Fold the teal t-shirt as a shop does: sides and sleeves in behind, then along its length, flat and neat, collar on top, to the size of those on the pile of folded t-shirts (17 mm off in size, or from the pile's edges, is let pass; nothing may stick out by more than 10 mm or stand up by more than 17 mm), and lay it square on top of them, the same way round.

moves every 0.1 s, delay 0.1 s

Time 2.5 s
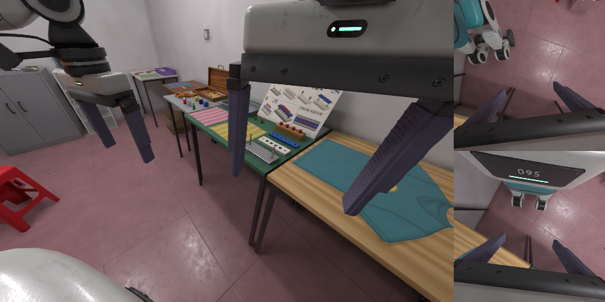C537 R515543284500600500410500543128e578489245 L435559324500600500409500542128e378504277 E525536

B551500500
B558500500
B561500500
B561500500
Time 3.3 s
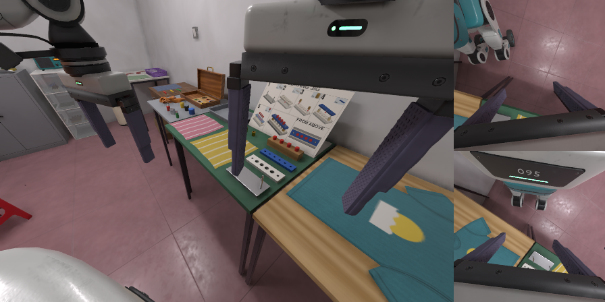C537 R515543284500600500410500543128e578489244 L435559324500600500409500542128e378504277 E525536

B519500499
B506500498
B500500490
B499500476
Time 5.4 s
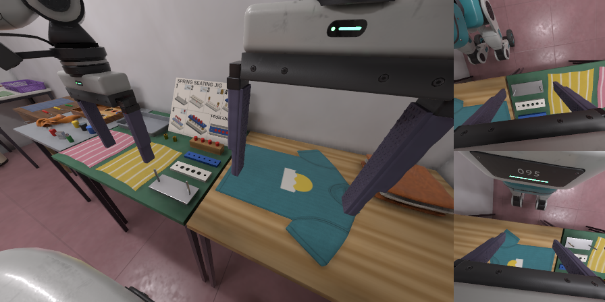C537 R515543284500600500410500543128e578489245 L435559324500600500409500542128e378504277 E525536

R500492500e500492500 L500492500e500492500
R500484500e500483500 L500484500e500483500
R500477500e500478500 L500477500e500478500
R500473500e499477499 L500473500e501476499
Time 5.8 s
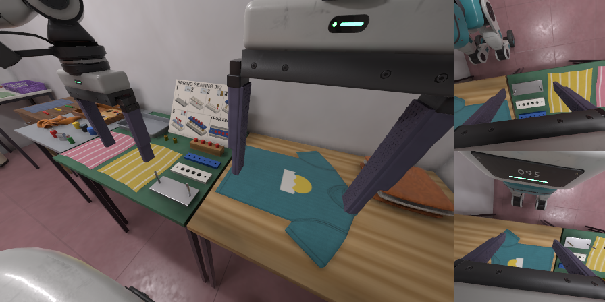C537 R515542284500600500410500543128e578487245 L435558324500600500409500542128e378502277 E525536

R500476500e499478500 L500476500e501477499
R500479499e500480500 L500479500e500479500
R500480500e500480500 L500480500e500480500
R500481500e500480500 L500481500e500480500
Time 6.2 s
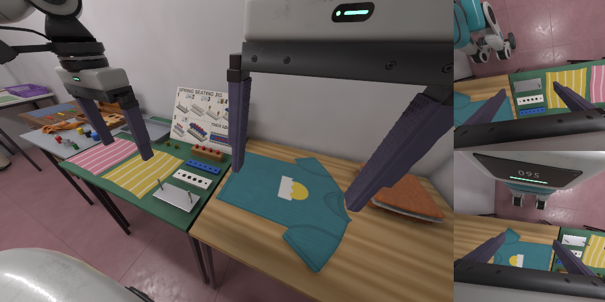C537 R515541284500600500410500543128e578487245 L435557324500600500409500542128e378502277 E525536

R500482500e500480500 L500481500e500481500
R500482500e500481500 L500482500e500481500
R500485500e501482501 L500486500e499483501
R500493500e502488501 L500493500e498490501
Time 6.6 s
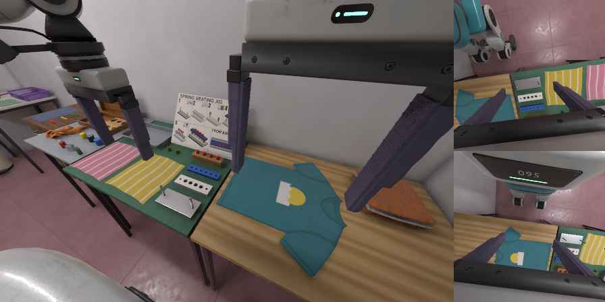C537 R515541284500600500410500543128e578487245 L435557324500600500409500542128e378502277 E525536

hold
hold
L500499500
hold
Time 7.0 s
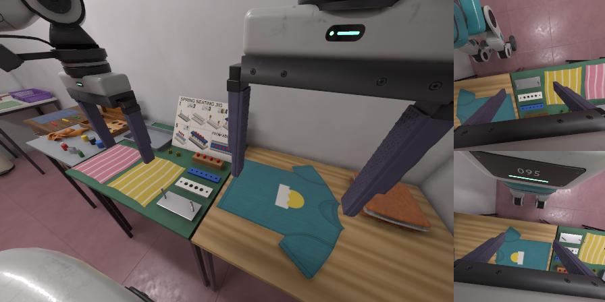C537 R515543284500600500410500543128e578489245 L435559324500600500409500542128e378504277 E525536

R500499500500500500497 L500499500500500500497
R506501501500503500500 L503501501500503500500
R513503503500506500494 L508502503500506500494
R519505505500509500500 L511503504500509500500
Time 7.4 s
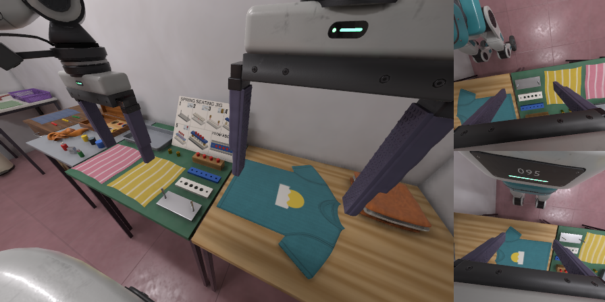C537 R517543284500600500411500546128e580489244 L436559325500600500411500545123e379503278 E525536

R521506505500510500500 L512503505500510500496
R523507505500511500496 L513504505500511500500
R525507506500512500491 L515505505500512500495
R527508506500513500500 L516505506500513500500
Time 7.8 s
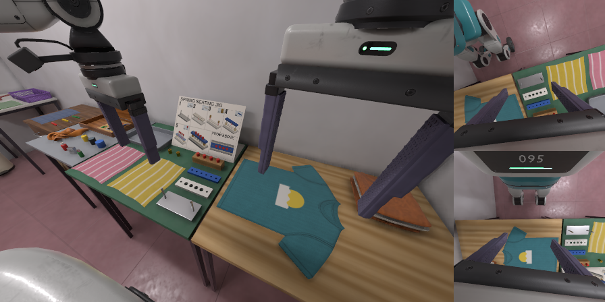C537 R526546287499600500419500559113e587491241 L442561327500600500419500559113e383500282 E525536

R529509506500513500495 L517505507500514500495
R531509507500514500500e515504489 L518505507500514499500
R532509507500515499494 L518505507500515499494
R532508507500516499500 L519505507501516500500
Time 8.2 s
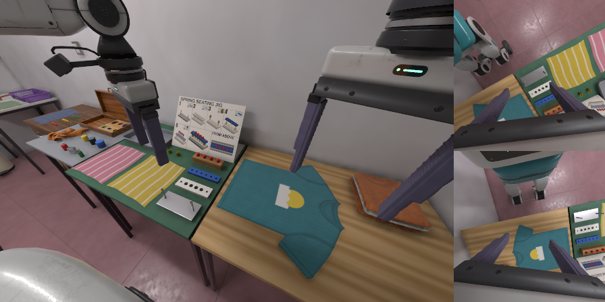C537 R539550290499600500434499575102e594493237 L449563330500600499433500575102e389497287 E525536

R533509508500516500495 L519506508501516500495
R534510508500516500500 L520506508500516499500
R535510508500517499494 L520506508500516499494
R535510508500517499500 L520506508500517500500
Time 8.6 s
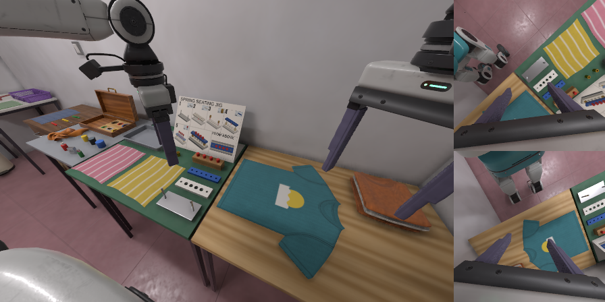C537 R554554293499600500454500589091e600497233 L458566333500600500454500589091e396495293 E525536

R536510508500517500495e510505491 L520506508500517500494
R536511508500517500500 L521506508500517499500
R535510508500517500494 L520506508500517499495
R534510508500516500500 L520506508501516500500
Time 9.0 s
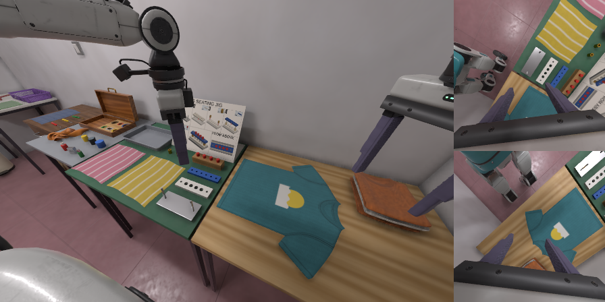C537 R570559297499600500479500598080e605500230 L467569337500600499479501598080e404494299 E525536

R534510508500516499495 L520506508501516500495e516503514
R533509508501516499500 L519506507500516500500e513509516
R532509508501515499495 L518506507500515500495e512512517
R531509507500515500500 L518505507500514499500e512510514
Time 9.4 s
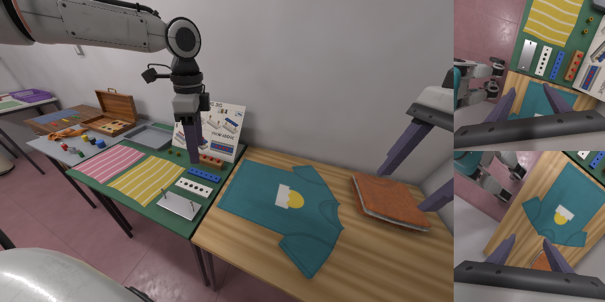C537 R585563300500600500503500600070e608504229 L475571340499600500504500600070e411497306 E525536

R530509507500514500496 L518505507500514499496
R528508506500513499500 L516505507500514500500
R527507506500513499497 L515504506501513500497
R524507506500512500500 L514504505501512499500
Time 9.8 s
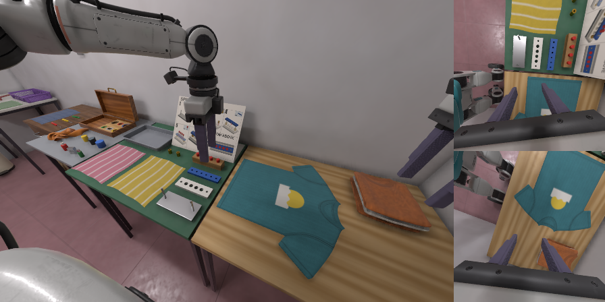C537 R597567303500600500524500597063e609507229 L483574343499600500525501597063e417499310 E525536

R522507505500511500497 L513504505500511499497
R520506505500509499500 L512504505500509500500
R518505504500508499500 L510503504500508500500
R511503503501505500500 L507502502500505500500
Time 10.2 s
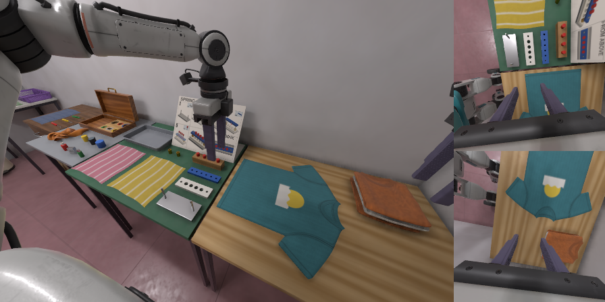C537 R607570306500600500540500592060e610509231 L488575345500600500540500592060e422500312 E525536

R504501501501502500500
hold
hold
hold
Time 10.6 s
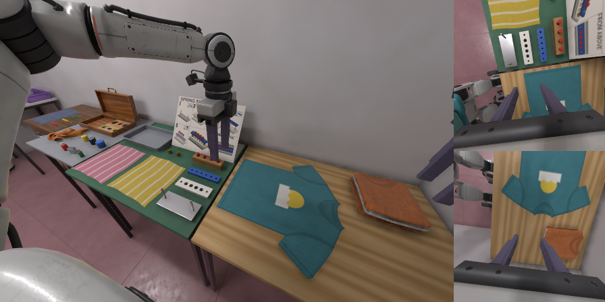C537 R609570306500600500543500590060e610509231 L490576346500600500542500591060e423500312 E525536

hold
E495502
E474508
E442517
E413525
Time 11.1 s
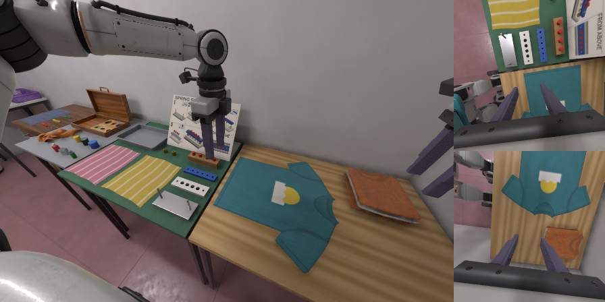C538 R601570317500600500534500594060e609509242 L478575345500600500533500594060e415500305 E520538

E398529
E403528
E428521
hold
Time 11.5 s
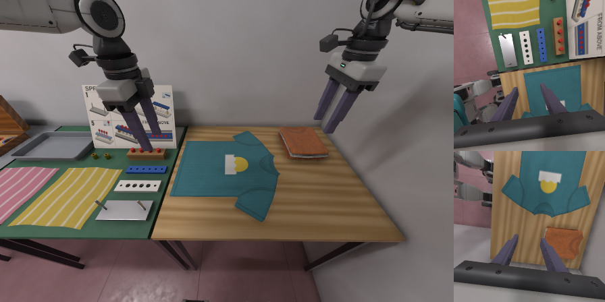C545 R557567352500600500493500600060e595506287 L434572329500600500493500600060e391497268 E497545

hold
hold
hold
hold
hold
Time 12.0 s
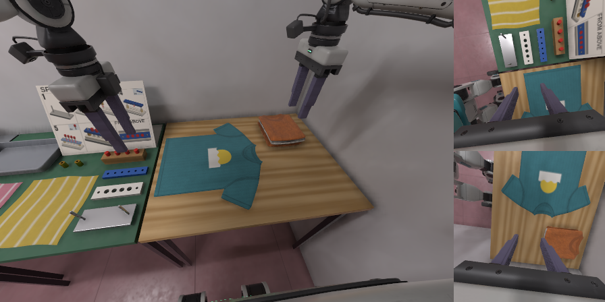C546 R550567356500600500487500599060e591506293 L428572325500600500487500599060e389497261 E493546

hold
L499500500
L497499499500499500500
L494498499500497500500
L490498498501494500500
L485497496501491500500
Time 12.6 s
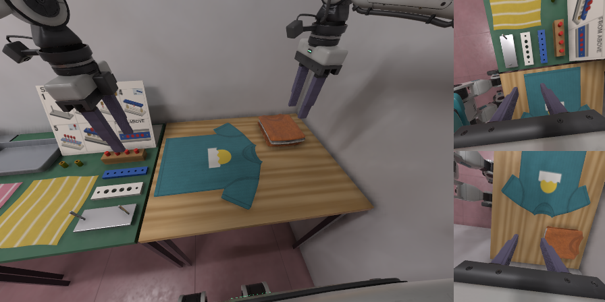C546 R550567356500600500487500599060e591506293 L425572325500600500482500598060e388497260 E493546

L482496494501489500500e493495486
L479495493501487500500e493494484
L476495491501485499500e491495482
L473495488500482499500e488497479
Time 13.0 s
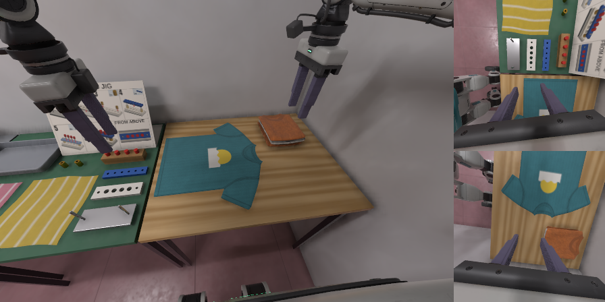C546 R550567356500600500487500599060e591506293 L416570321500600502464498593060e384495252 E493546

L472496486500480498500e487498476
L472497484500478497500e487499473
L472498481500477496500e486501471
L473501479500475495500e485504469
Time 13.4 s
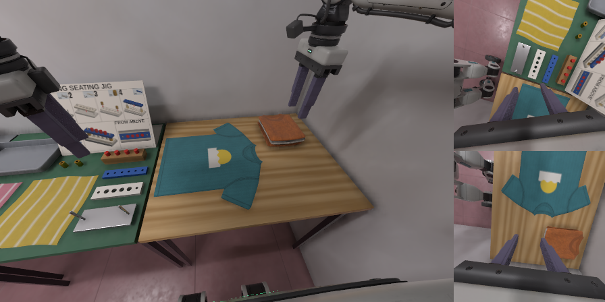C546 R550567356500600500487500599060e591506293 L404568314505600503435501576060e378495241 E493546

L476503477499474494500e485506468
L480506475498473492500e485510468
L484509475498473490500e484514468
L489511476497474488500e485518469
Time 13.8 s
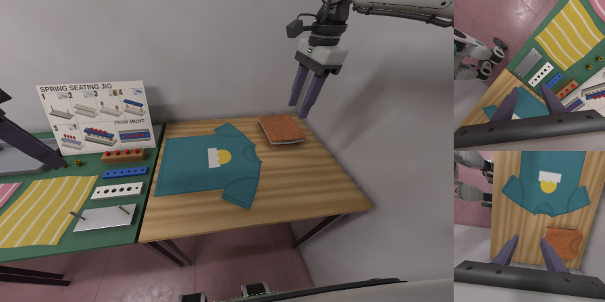C546 R550567356500600500487500599060e591506293 L395571304515599506411511544060e370500226 E493546

L495512478497476487500e486521471
L499514481497480487500e487525473
L502514485498485488500e488527477
L504513489500490489500e489530481
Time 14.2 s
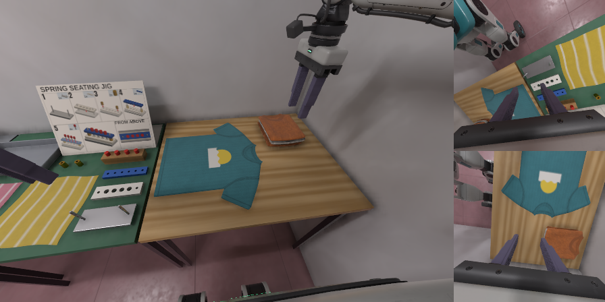C546 R550567356500600500487500599060e591506293 L394577295533594510406531514060e364511214 E493546

L504512494502496491500e490532485
L504511499505502493500e492531490
L504510505508506495500e494530494
Re498497499 L505509509510510497500e494532499
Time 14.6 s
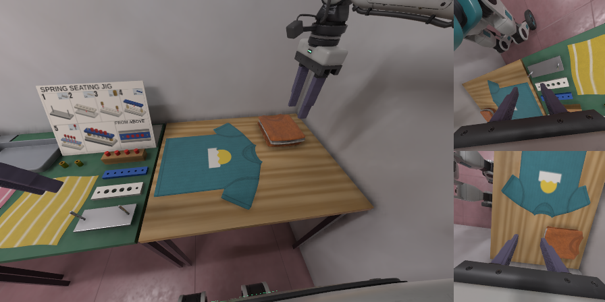C546 R550567356500600500487500599060e591506293 L396581295544588517410541517060e361525208 E493546

L507508512512514499500e495532505
L510507516513516501500e495530509
L514506518513517502500
Re500500500 L518504520513519502500e499526519
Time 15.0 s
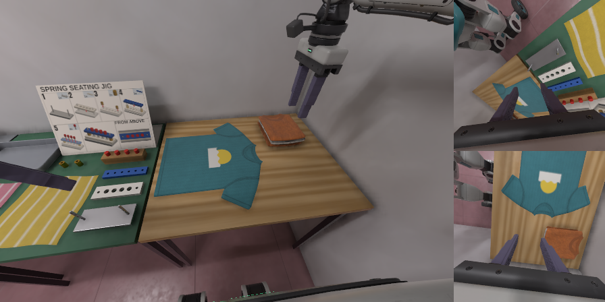C546 R550567356500600500487500599060e591505293 L401585301548585523418535545060e359539212 E493546

L520502522514520503500e500522522
L525499525516522505500e501518528
L526498524514521506500e502513528
L526494523514520508500e504509531
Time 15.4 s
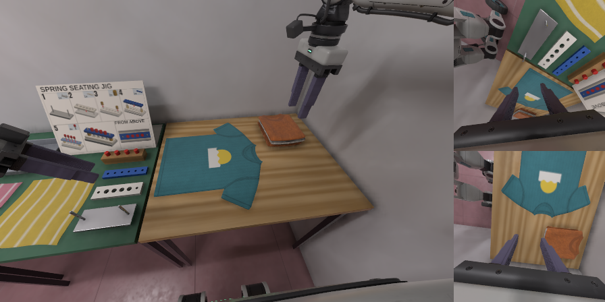C546 R550567356500600500487500599060e591505292 L410585311550583525435518574060e359547224 E493546

L526492523514521509500e505504532
L527491522514521510500e506498532
L526489521513520510500e507495531
L525488520513520511500e508492530
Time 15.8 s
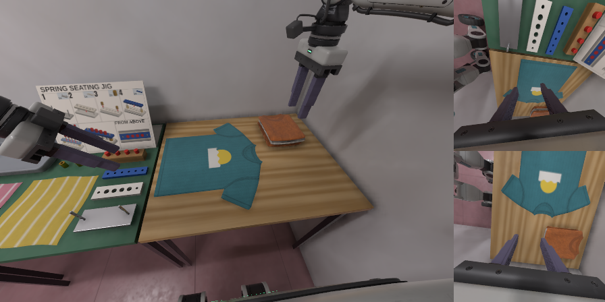C546 R550567356500600500487500599060e591505292 L422581321546585526462492592060e362547238 E493546

L522487519513519512500e509487529
L520488517511518513500e509482527
L519489515508516513500e511482528
L516492513505513513500e514481526
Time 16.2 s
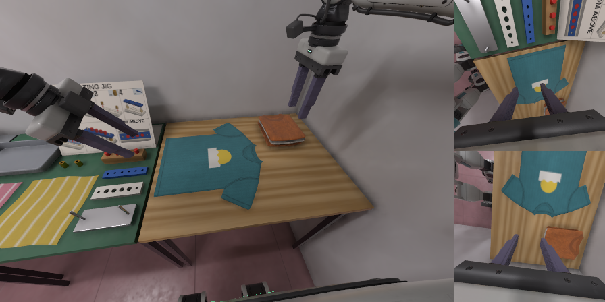C546 R550567356500600500487500599060e591505292 L431575329536589528492473596060e367540251 E493546

L512497511501510512500e514478524
L508501509497506511500e516479524
L503504507494501511500e516479521
L499507504492497510500e517481520
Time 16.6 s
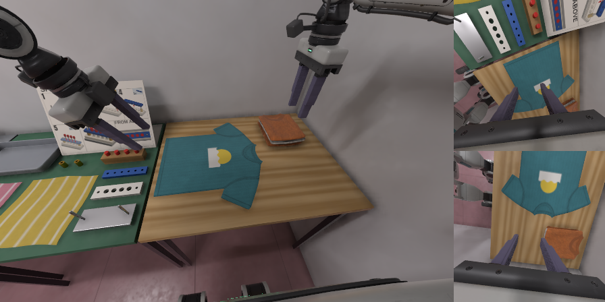C546 R550567356500600500487500599060e591505292 L435576333523595522506476597060e374531262 E493546

L496508502491495508500e516484517
L494507501490493507500e516484515
L493506500491492507500e515485513
L493504499492492507500e514487511
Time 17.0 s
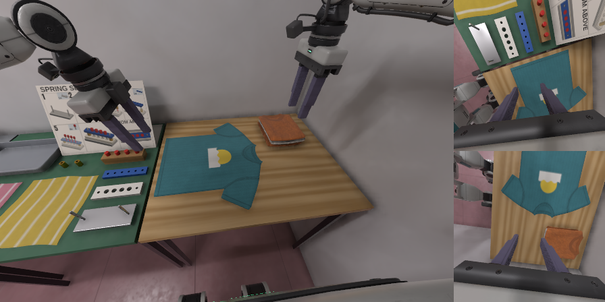C546 R550567356500600500487500599060e591505292 L433579333510599509498491600060e380524269 E493546

L493503499494493506500e512490509
L494502500495494505500e509492506
L495501500496495504500e507493504
L497500499497496503500
